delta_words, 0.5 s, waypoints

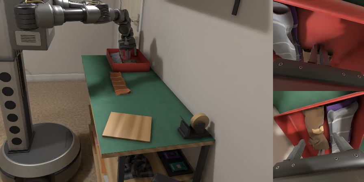R -13 506 1596, 19 96 22, -94 24 -24, 85. L -18 588 1761, 10 92 -38, 97 0 24, 9. Base. Camera 608, 4 44 90, 100 -8 0

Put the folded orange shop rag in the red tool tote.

L right 3 near 12 tipnear 1 open 1 B500500500
